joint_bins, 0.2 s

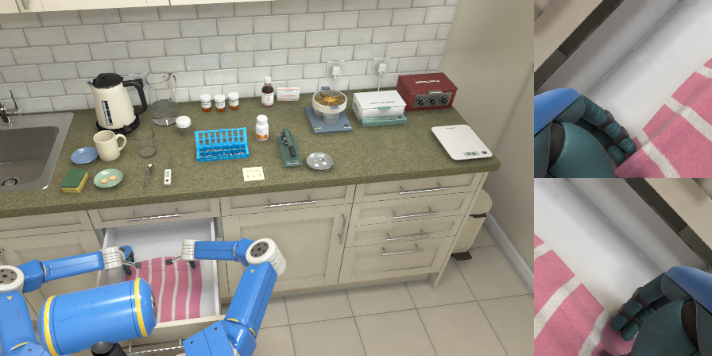R joints 85 48 -98 92 52 -51 82, 660 -113 15, 1 0 -100, 100 1 1, 27, tips 15 25 124, 21 67 125, 4 66 125. L joints 84 50 -98 93 51 -51 82, 659 128 15, 1 -1 -100, -100 -1 -1, 26, tips 15 -24 124, 21 -65 125, 4 -65 125. Torso joints 353. Base. Camera -394 -266 1364, 74 -9 -67, -13 -99 0

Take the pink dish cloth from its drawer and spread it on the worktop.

128 128 128 128 128 128 128 51 128 129 128 128 126 128 128 126 128 128 128 128 128 128 128 128 49 128 126 128 128 130 128 128 130 128 128 128 128 128
